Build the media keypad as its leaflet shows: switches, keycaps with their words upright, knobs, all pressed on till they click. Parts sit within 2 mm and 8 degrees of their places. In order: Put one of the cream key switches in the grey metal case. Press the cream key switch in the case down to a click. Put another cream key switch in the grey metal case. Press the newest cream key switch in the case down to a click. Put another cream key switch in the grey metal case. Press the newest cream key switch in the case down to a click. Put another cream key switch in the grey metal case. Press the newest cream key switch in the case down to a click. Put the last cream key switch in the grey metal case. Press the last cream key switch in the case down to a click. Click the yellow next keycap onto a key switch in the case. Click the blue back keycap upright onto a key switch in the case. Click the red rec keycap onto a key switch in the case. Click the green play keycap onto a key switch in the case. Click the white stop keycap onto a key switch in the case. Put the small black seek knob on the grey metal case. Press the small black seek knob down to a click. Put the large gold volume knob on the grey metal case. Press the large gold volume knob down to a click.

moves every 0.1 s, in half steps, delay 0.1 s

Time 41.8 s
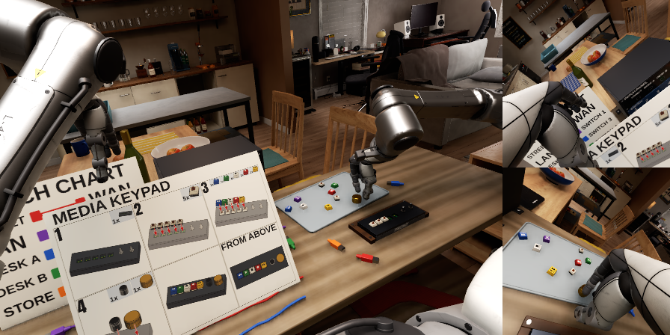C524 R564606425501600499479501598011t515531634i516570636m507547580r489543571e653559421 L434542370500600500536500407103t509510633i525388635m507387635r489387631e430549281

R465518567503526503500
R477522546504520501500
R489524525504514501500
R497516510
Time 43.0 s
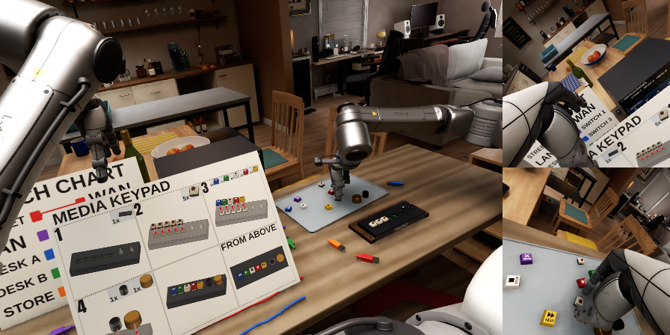C524 R552618444500600500504500600010t515532634i516569635m507547580r489543571e639567423 L434542370500600500536500407103t509510633i525388635m507387635r489387631e430549280

Rt501504500i500496500
Ri500496500
Rt501504500i501496500
Rt500502499i500497499
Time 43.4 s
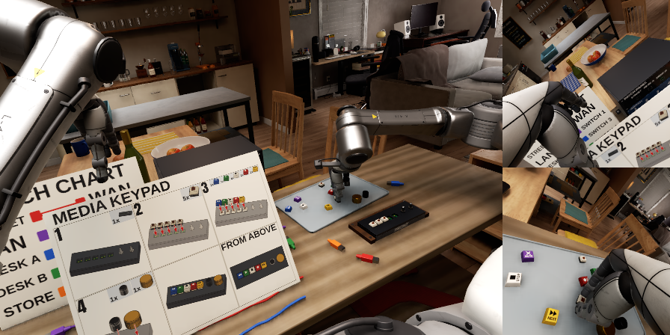C524 R552620444500600500504500600003t516537634i517564636m507547580r489543571e639568423 L434541370500600500536500407103t509510633i525388635m507387635r489387631e430549280

Rt500506498i501493498m500500497r500500497
Rt500508497i501492497
Rt501509498m500500496r500500497
R501496498t500508498m500500497r500500497
R501478498t500508498m500500497r500500497
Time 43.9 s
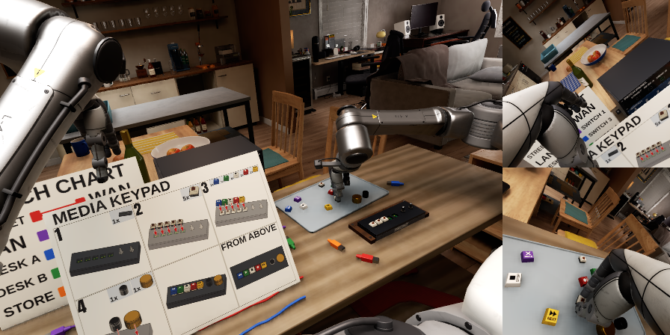C524 R552620444500600500504500600001t516537634i517562635m507547577r489543569e639568423 L434542370500600500536500407103t509510633i525388635m507387635r489387631e430549280

R505458494500498500500t500508498i501493498m500500497r500500497
R522446474500490500500t500508498m500500497r500501497
R541446448500482500500
R560456425500474500500t500508498m500500497r500501497
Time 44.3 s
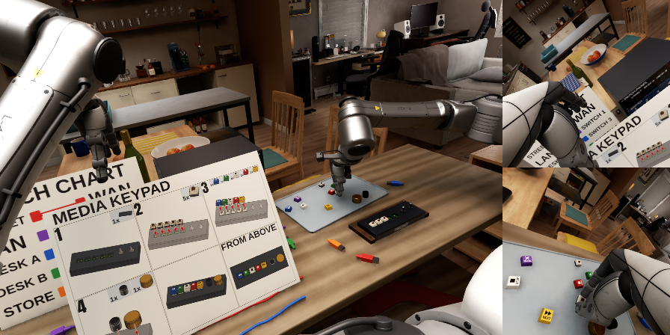C524 R554613442500600500501500600001t516538634i517563635m507547573r489544565e641564423 L434542370500600500536500407103t509510633i525388635m507387635r489387631e430549280

R572472411498468499500
R574486406498466499500t500508498m500500497r500501498
R572496409497468500500
R563506419497470500500t500507497m500501497r500501499
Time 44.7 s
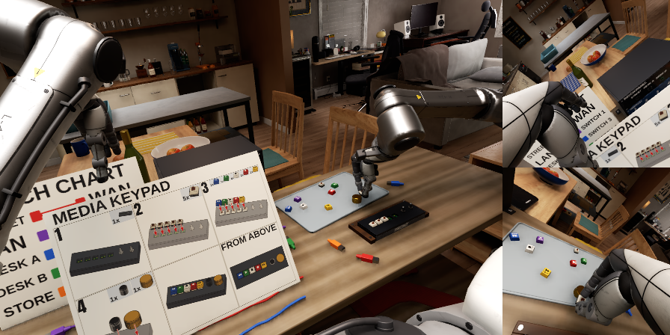C524 R566606427500600501482499598001t516538634i517563635m507547571r489545562e658559419 L434541369500600500536500407103t509510633i525388635m507387635r489387631e430549280

R551516436497474497500
R531526460497484497500
R511532483t500508498i501492497r500501499
R504522495
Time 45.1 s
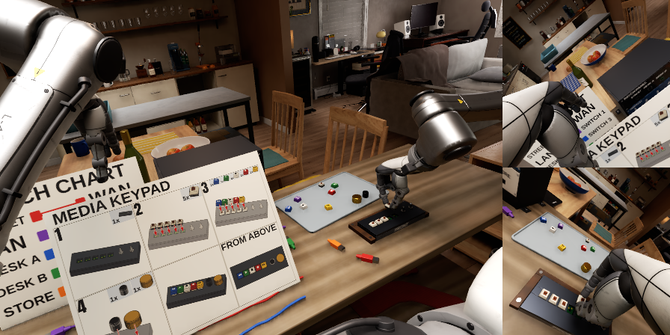C524 R578609411500600501462499593002t517538634i517563635m507548568r489546561e670559415 L434541369500600500536500407103t509510633i525388635m507387635r489387631e430549280

hold
hold
hold
R503504500
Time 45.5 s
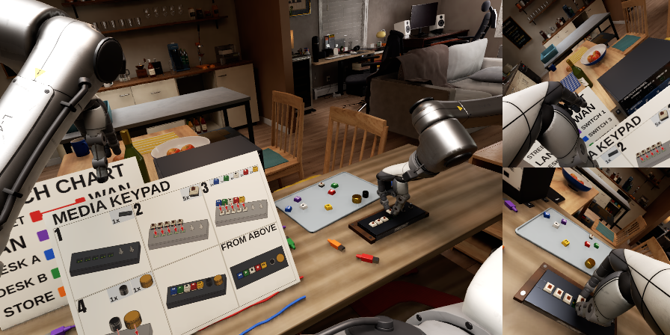C524 R578612411500600500462500592002t516538634i517562635m507548568r489547560e670561415 L434542370500600500536500407103t509510633i525388635m507387635r489387631e430549280

R502510501
R503510500
R501508498
hold
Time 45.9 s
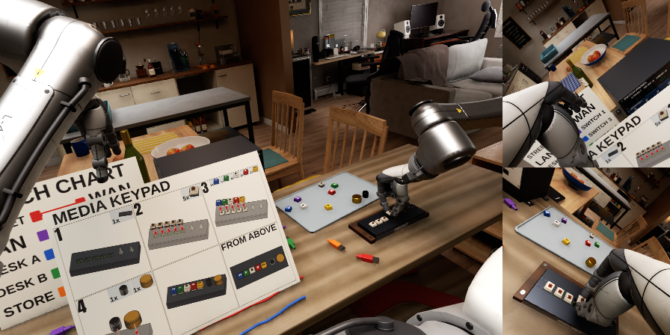C524 R578614411500600500462500592001t516538634i517562635m507548568r489547560e670562416 L434542370500600500536500407103t509510633i525388635m507387635r489387631e430549280

R501504498
R503504500502500501500
R504504498
R503504497
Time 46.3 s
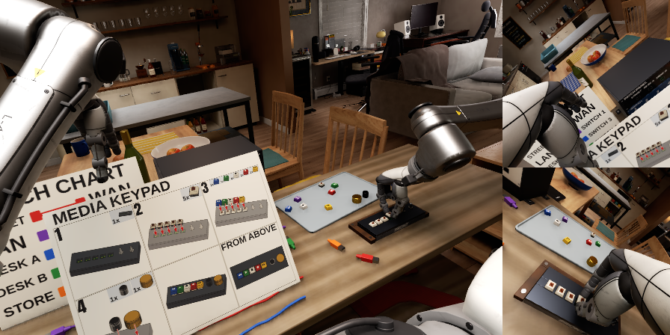C524 R578615411500600500462500592001t516538634i517562635m507548568r489547560e670562416 L434542370500600500536500407103t509510633i525388635m507387635r489387631e430549280

R501504498
hold
Rt500506498i500496499m500500501r500500501
hold
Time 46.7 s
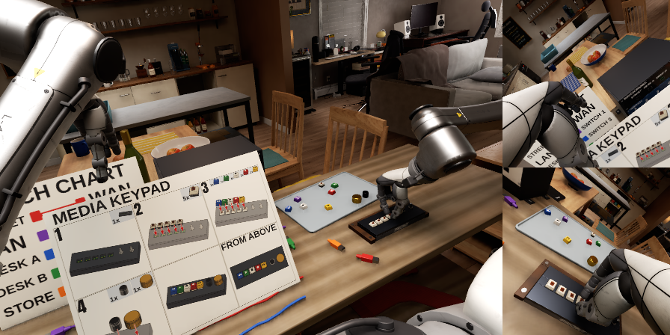C524 R578615411500600500462500592000t517538634i517561634m507548568r489547560e670563416 L434541369500600500536500407103t509510633i525388635m507387635r489387631e430549280

Ri501496499m499500502r500499502
Rt500505499i500497499m500500501
Rt500502500i500499500r500500499
R501498498t500499500i500501500m501500499
Rm500500499r500501499
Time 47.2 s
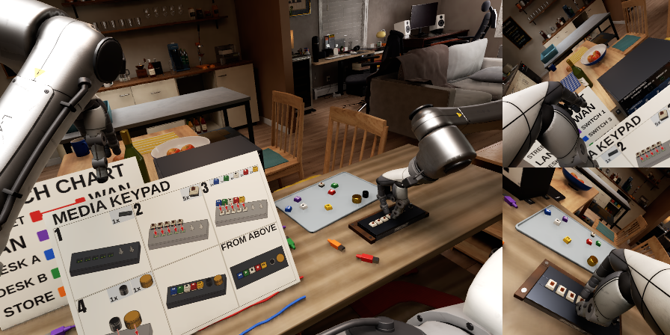C524 R578615411500600500462500592001t517538634i517561635m507548569r489546562e670563416 L434542370500600500536500407103t509510633i525388635m507387635r489387631e430549280

Rt500499500i500501500
Rt500499500i500501500
Rt499497500i499503500
R503496500i499503500
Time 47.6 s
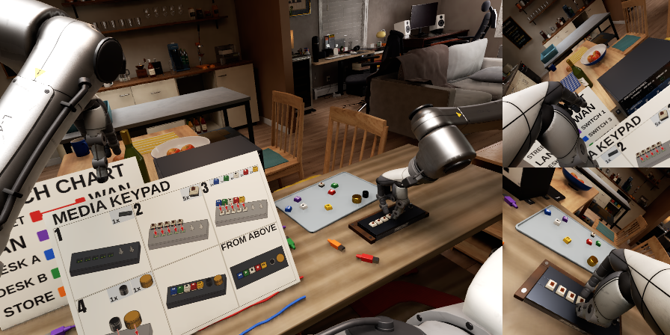C524 R578615411500600500462500592003t516536634i517563635m507548568r489547561e670563416 L434542370500600500536500407103t509510633i525388635m507387635r489387631e430549280

R503492500i499503500m500500502r500499502
R501484498t500499500i500503500r500498505
R504476495t500499500m499499508r500499506
R509480484i500502500m499499504r500499506
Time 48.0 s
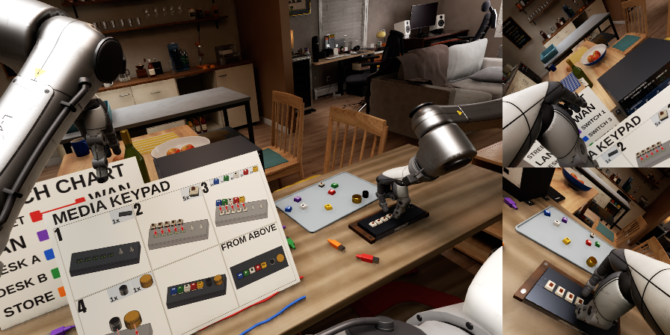C524 R578614411500600500462500592008t516534634i517566635m507548570r489546563e670562416 L434542370500600500536500407103t509510633i525388635m507387635r489387631e430549280

R513492472m500500503r500499505
R511506478m500499504r500498504
R505516491
R501524498m500499504
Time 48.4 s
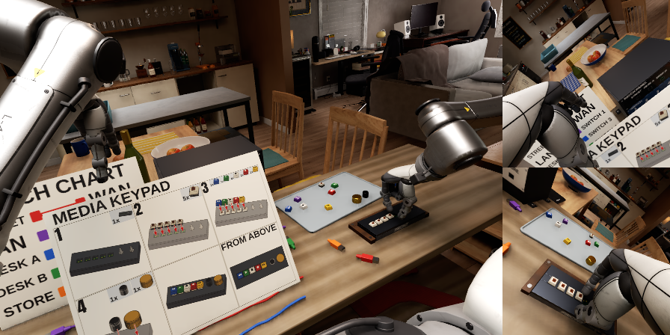C524 R580612407500600501462499592009t516533634i517568635m507547575r489544570e670560415 L434541369500600500536500407103t509510633i525388635m507387635r489387631e430549280

R501526498m500500502
R503526497i499502501m500501502
hold
Ri499503502
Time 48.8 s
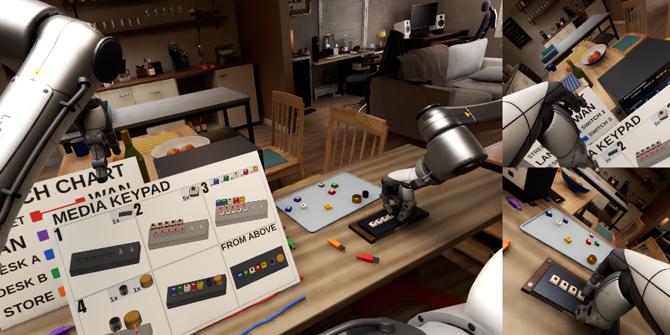C524 R579614407499600502462497593007t516533634i517567634m507546579r489543571e670562416 L434541369500600500536500407103t509510633i525388635m507387635r489387631e430549280

Ri499504503
R504522495t500497500i499508503
R504510495i499510503
R504498495i499511503
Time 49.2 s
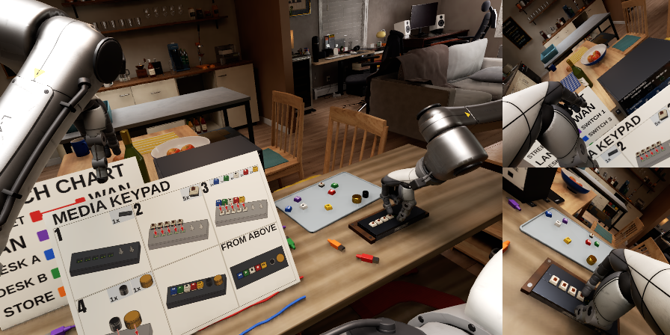C524 R579614407499600503462497593008t516532634i517566634m507547580r489543571e670562416 L434542369500600500536500407103t509510633i525388635m507387635r489387631e430549281

R501476498i499510502
R496458507497504500500i499509501
R479458540497520500500i500498499
R458476575498540499500i500496499
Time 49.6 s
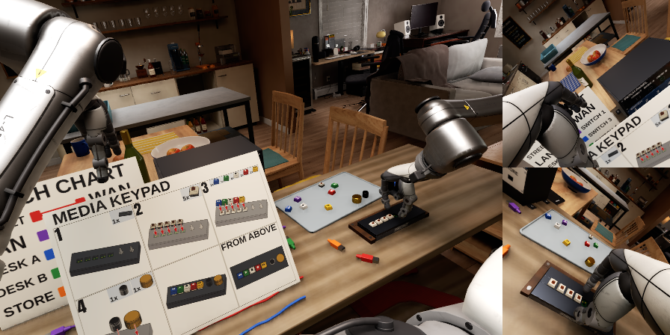C524 R579609408499600501463499593016t515530634i516577637m507547580r489543571e670559415 L434542370500600500536500407103t509510633i525388635m507387635r489387631e430549281

R442490600500556500500i500495499
R436496611500566500500e393464522
R434500612501572498500e382432513
R434498612504576498500e371430504
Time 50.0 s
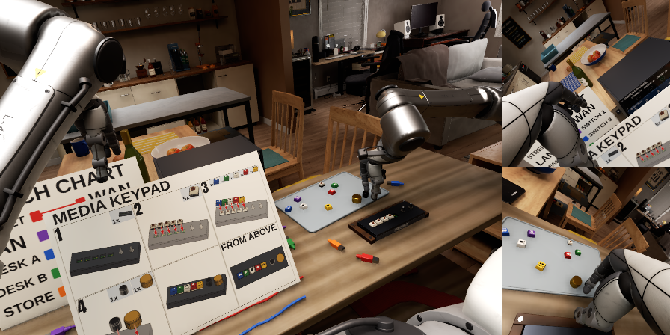C524 R568606427500600498500502600014t515530634i516572636m507547580r489543571e653556420 L434542370500600500536500407103t509510633i525388635m507387635r489387631e430549281

R436502611506576500500e366450497
R440508609504576501500e362470491
R448512600504572501500e365492486
R456516583504562501500
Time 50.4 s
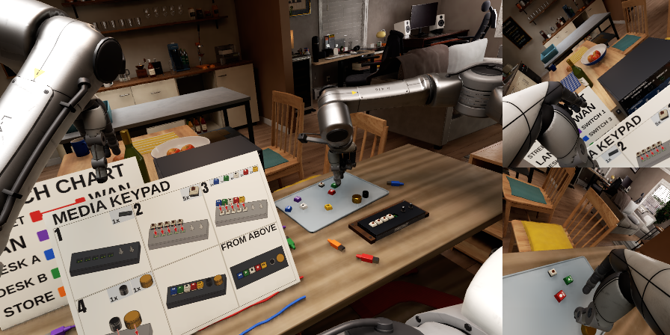C524 R554607451500600498553501585014t515530634i516572636m507547580r489543571e625544420 L434541369500600500536500407103t509510633i525388635m507387635r489387631e430549281

R469520555504548501500
R484524531504532501500
R494516513504516501500
R500506503
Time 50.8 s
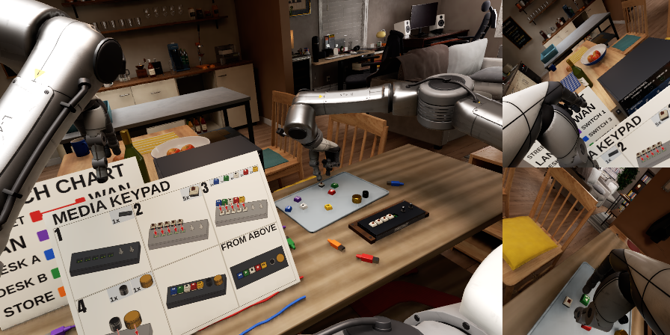C524 R546612464500600499580501560014t515530634i516572636m507547580r489543571e606549417 L434542370500600500536500407103t509510633i525388635m507387635r489387631e430549281

hold
hold
R499520504
R498538509t500501500i500497500
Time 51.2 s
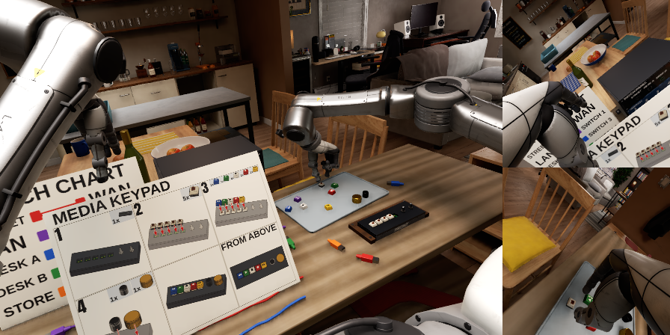C524 R546612464500600500581500558014t515530634i516572636m507547580r489543571e605550417 L434541369500600500536500407103t509510633i525388635m507387635r489387631e430549280

R499536507t501504500i501494500
R502522501i501494500
Rt501504500i501494500
R503500497t500503500i500494500
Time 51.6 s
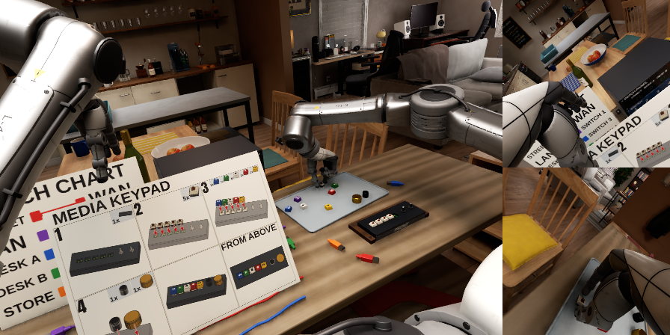C524 R545619466500600500581500558008t516533634i517567636m507547580r489543571e603554417 L434542370500600500536500407103t509510633i525388635m507387635r489387631e430549280

R503498500500502500500t500503501i500494500
Rt501503500i501494499
Rt500502499i501496499
Rt500506498i501493498m500500498r500501499
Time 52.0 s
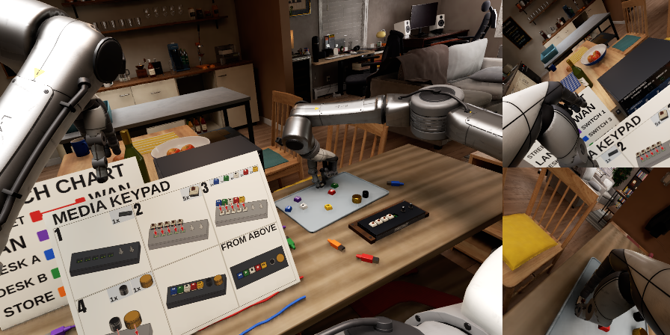C524 R545620466500600500582500558003t516535635i517562636m507547580r489543571e602554417 L434542370500600500536500407103t509510633i525388635m507387635r489387631e430549280

Rt501509497i501491497m500500496r500500497
Rt501509498
R503494497t501510498i502491497m500500497r500500497
R503474497t501509498m500500497r500500497
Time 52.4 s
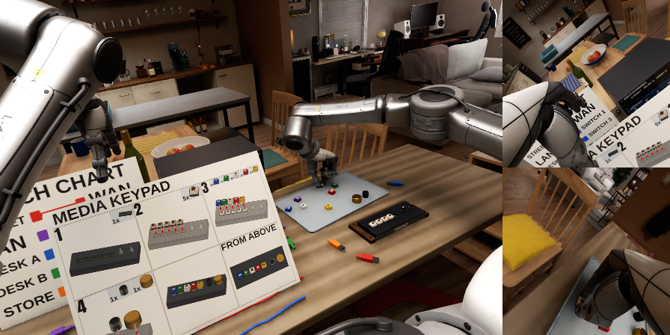C524 R545620466500600500582500558002t516536634i517561636m507547577r489544569e603554417 L434542370500600500536500407103t509510633i525388635m507387635r489387631e430549280

R506452492502496501500t501509497m500500497r500500497
R525444464502476501500t501509497i501491497m500500497r500501497
R551450430500454500500t501509497m500500497r500501497
R570462407498438499500
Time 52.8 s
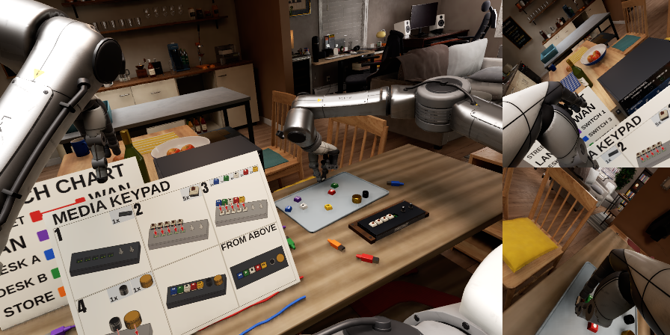C524 R547612463500600501577500563002t516536634i518561636m507547573r489544565e608548418 L433542370500600500536500407103t509510633i525388635m507387635r489387631e430549280

R578474395498428499500t501509498m500500497r500501497
R577484390497420500500
R577490387496416499500t501509498m500501497r500501498
R578498388497418497500
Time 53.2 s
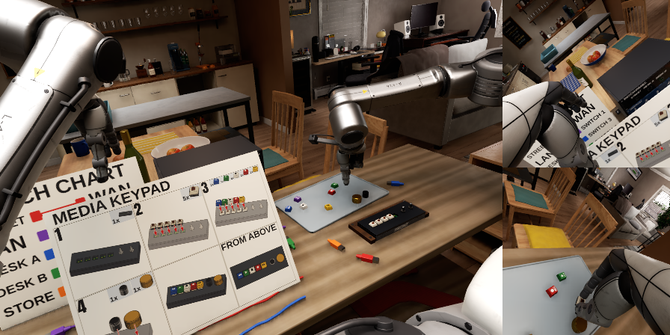C524 R562606442499600502536498593002t516536634i518560636m507547570r489545561e638538418 L434541369500600500536500407103t509510633i525388635m507387635r489387631e430549280

R579502391497422497500
R570508402496428499500
R557514420497440500500
R536526452497462500500
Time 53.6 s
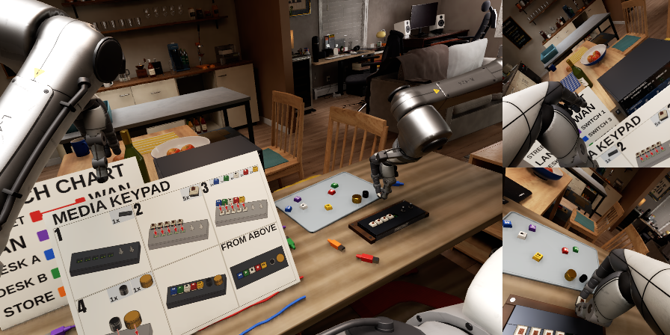C524 R577606420500600502479498598002t516536634i518560636m507548568r489546561e666535412 L434541369500600500536500407103t509510633i525388635m507387635r489387631e430549280

R515534479497482500500
R504524495
R503508497497500500500
hold
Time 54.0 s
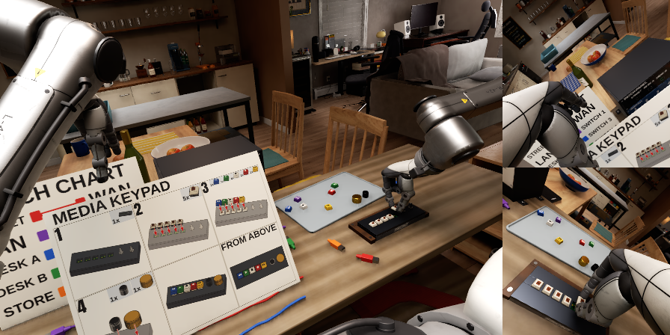C524 R582612413500600501462499592002t516536634i518560636m507548568r489546561e674539409 L434541370500600500536500407103t509510633i525388635m507387635r489387631e430549281

hold
R501504498
R503510500
R503510500
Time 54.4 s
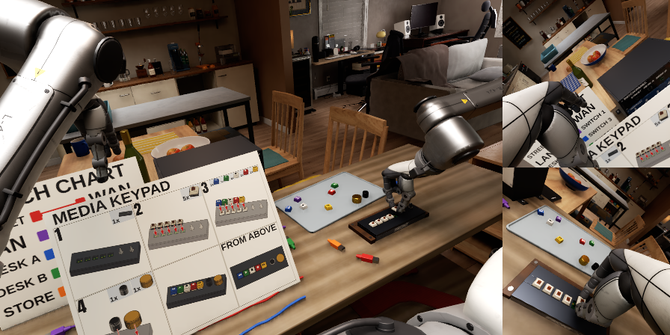C524 R582612413500600500462500593002t516536634i518560636m507548568r489546561e674539409 L434541369500600500536500407103t509510633i525388635m507387635r489387631e430549280

R503506500
R503504497
R503504497
R501504498
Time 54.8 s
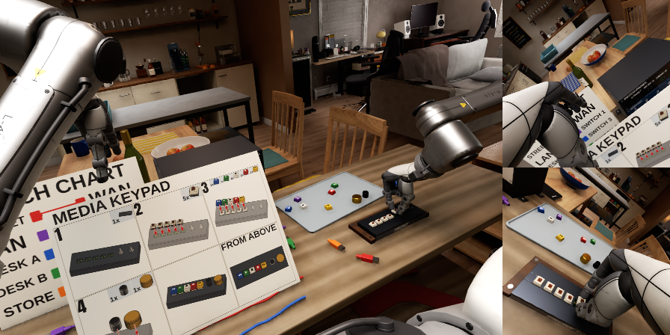C524 R582614413500600500462500593002t516536634i518560636m507548568r489546561e674540410 L434542370500600500536500407103t509510633i525388635m507387635r489387631e430549281

R501504498
R501504498
R501504498
hold
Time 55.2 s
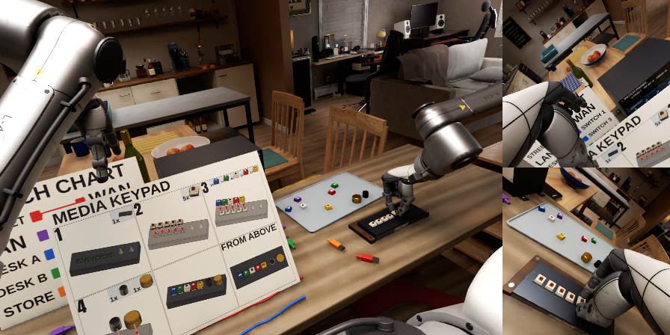C524 R582615413500600500462500593002t516536634i518560636m507548568r489546561e674541410 L434542370500600500536500407103t509510633i525388635m507387635r489387631e430549280

R503502500t502508498i501493498m500500501r500501501
hold
hold
R503500500t501504499i501497499r500499500
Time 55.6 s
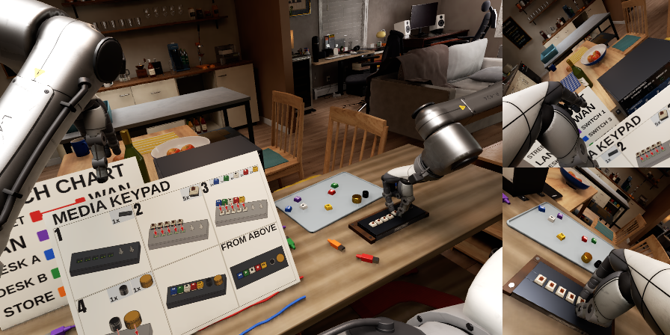C524 R582615413499600500462500593002t516536634i518560636m507548569r489546561e674541410 L434542369500600500536500407103t509510633i525388635m507387635r489387631e430549281

Rt500501500i500500499m500500499r500499499
R503498500t500499500i500501500
hold
Rt500499500i500501500
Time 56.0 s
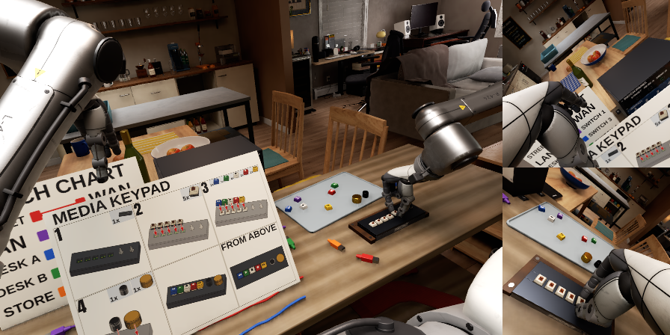C524 R582615413500600500462500593004t516535635i518561636m507548568r489545561e674541410 L434542370500600500536500407103t509510633i525388635m507387635r489387631e430549281

Rt500499500i500501500
R501496498t499495500i499505500m500500501r500500501
R501492498i499507500m500500502r500499505
R501484498t500498500m500499507r500499506
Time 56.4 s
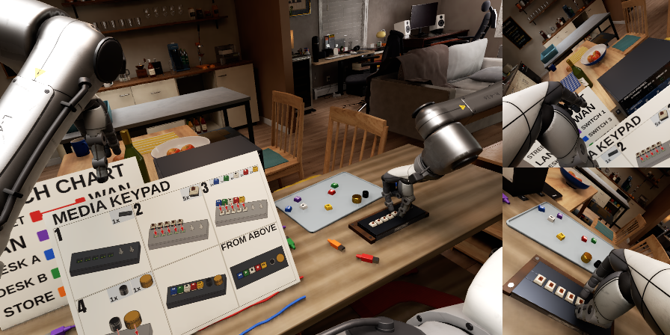C524 R582615413500600500462500593007t516533635i518563636m507548568r489545561e674541410 L434542370500600500536500407103t509510633i525388635m507387635r489387631e430549281

R504478495t500501500m500499505r500499506
R510482482t500503500m500497505r500499506
R516492469m500498504
R511504475m500499504
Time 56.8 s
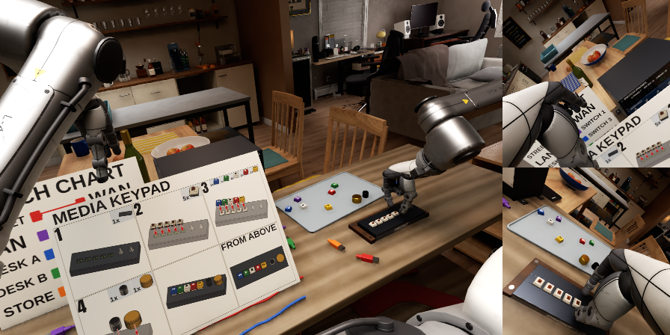C524 R583612412500600500462500593010t515531635i517569636m507547574r489544568e675539409 L434542370500600500536500407103t509510633i525388635m507387635r489387631e430549281

R503514490r500500501
R501524498m499501502r500500501
R503526500
R504526495m500501502
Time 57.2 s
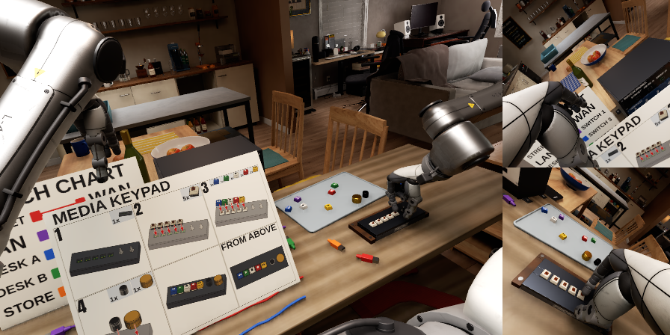C524 R584613409499600501462499593008t516533635i517567635m507546578r489543571e674540409 L434541370500600500536500407103t509510633i525388635m507387635r489387631e430549281

R504524495i499502501
Ri499503501m500501501
Ri499503502
R504520495t500498499i499506502
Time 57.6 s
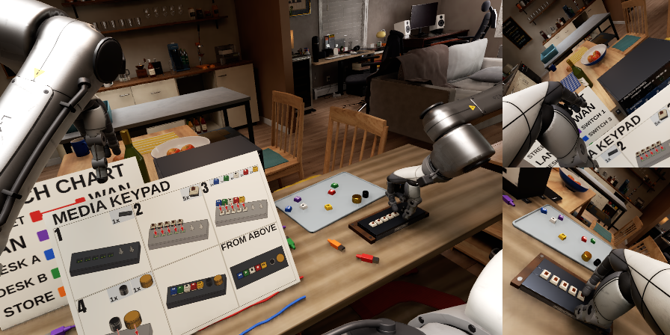C524 R583614409499600502462497593008t516533635i517566634m507547580r489543571e674540410 L434542369500600500536500407103t509510633i525388635m507387635r489387631e430549281

R505510494t500497499i499508502e497498500
R504496495t500498499i499508502
R504476498t499497500i499510502
R497458503
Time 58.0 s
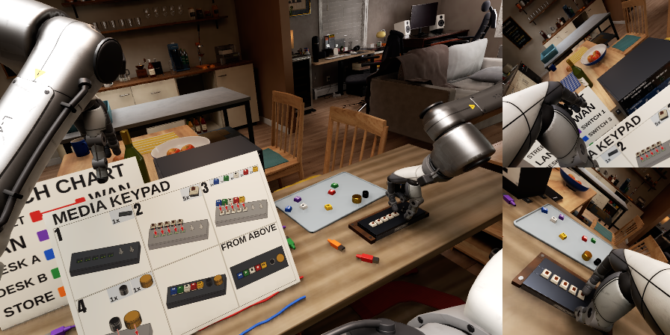C524 R584614409499600501462498593011t515531634i517569635m507547580r489543571e674539409 L434542369500600500536500407103t509510633i525388635m507387635r489387631e430550281

R470460520498502499500i500501499
R438474539500508500500i500497499
R414488556500512500500
R402496564500514500500e398504537
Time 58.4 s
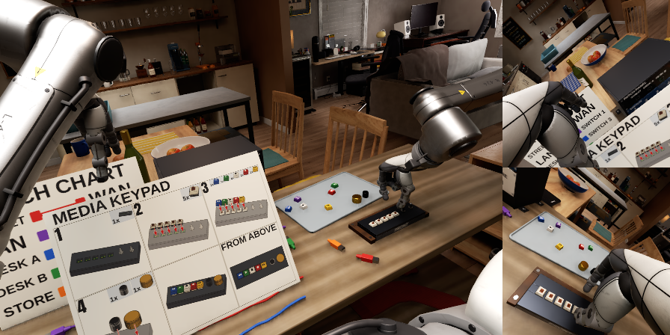C524 R577606413500600500465500594016t515528634i516575636m507547580r489543571e669536411 L434541369500600500536500407103t509510633i525388635m507387635r489387631e430549281

R402502564502514501500i500499500e395508532
R406506559502514501500e400514526
R419514552502514501500
R436518542503512503500
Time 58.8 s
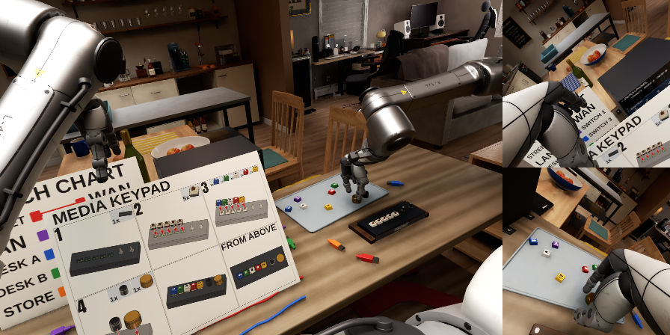C524 R556607427501600499474501597016t515528634i516573636m507547580r489543571e647538417 L434542370500600500536500407103t509510633i525388635m507387635r489387631e430549281

R457522529503510503500
R479524516
R494518508502504501500
hold
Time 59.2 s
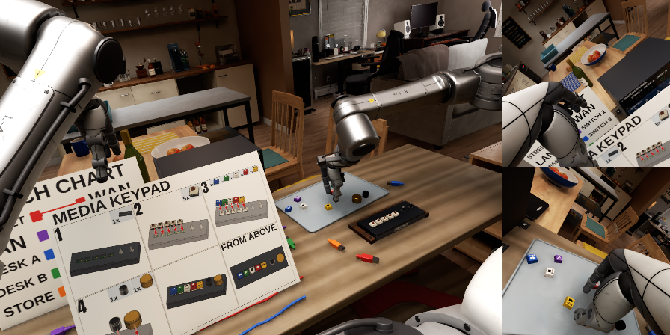C524 R545611433500600499481501598016t515528634i516573636m507547580r489543571e635542419 L434542370500600500536500407103t509510633i525388635m507387635r489387631e430549281

R501500498502500501500
hold
R501502498
R497520497
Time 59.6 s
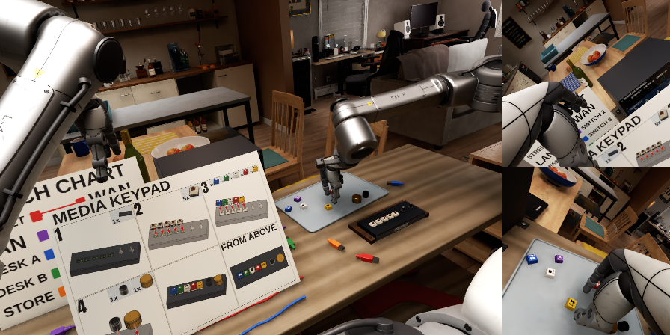C524 R545612434500600500482500598016t515528634i516573636m507547580r489543571e635542420 L434541370500600500536500407103t509510633i525388635m507387635r489387631e430549281

R491538498t500501500i500498500
R494536500t501504500i500494500
R500520500
R503506497t501504500i501494500
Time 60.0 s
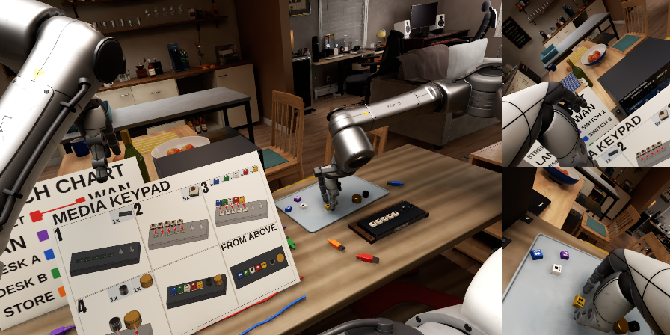C524 R544619434500600500482500598014t515529634i516572636m507547580r489543571e632546421 L434542370500600500536500407103t509510633i525388635m507387635r489387631e430549281

Rt501503500i501494500
R501500498t501503500i501494500
Rt500503500i500494500
Rt500501500i500498500
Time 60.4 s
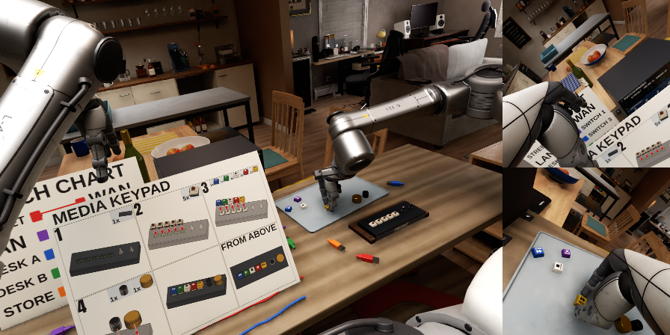C524 R544620434500600500482500598006t516534634i517564636m507547580r489543571e632546421 L434541369500600500536500407103t509510633i525388635m507387635r489387631e430549281

Rt500503499i500495498r500500499
Rt500508498i501491497m500500497r500500497
Rt501508498
R503494500t501509497m500500496r500500497
R503476500t501509498i502491497m500500497r500500497
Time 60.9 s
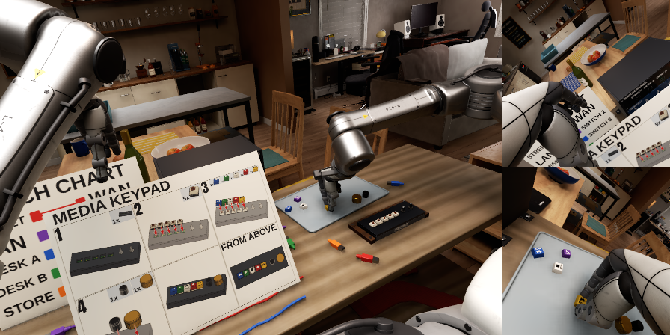C524 R543620434500600500482500598004t516534634i517562636m507547578r489543569e632546421 L434542370500600500536500407103t509510633i525388635m507387635r489387631e430549281

R507456495t500509498m500500497r500500497
R531442482502496501500t500508498m500500497r500500497
R561442468500490500500t501509497i501492497m500500497r500501497
R588454454500486500500t501509497m500500497r500501497
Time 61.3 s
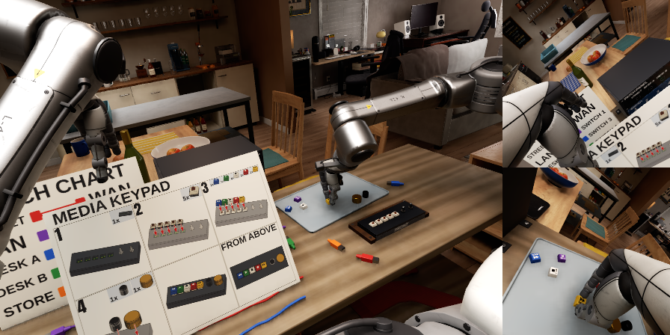C524 R546612432500600500481499598004t516535634i518561636m507547574r489544565e636542419 L433542370500600500536500407103t509510633i525388635m507387635r489387631e430549281

R604468444500484500500
R610482441498484499500t501509498m500500497r500501497
R606492443497484497500
R593504448498486499500t500508498m500500497r500501498
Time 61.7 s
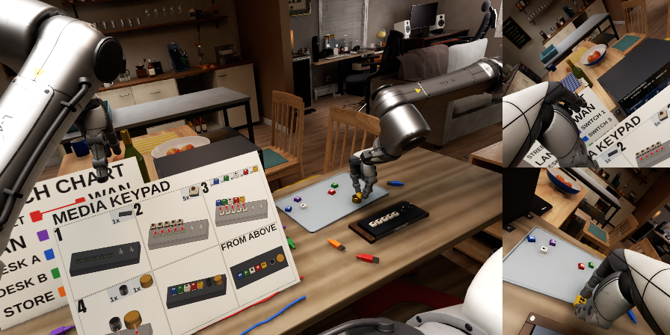C524 R566605422499600501470498595004t516535634i518562635m507548571r489545562e658536414 L434541370500600500536500407103t509510633i525388635m507387635r489387631e430549281

R576512457498488499500
R546524473e543506484
R519532490e511510499
R504524498
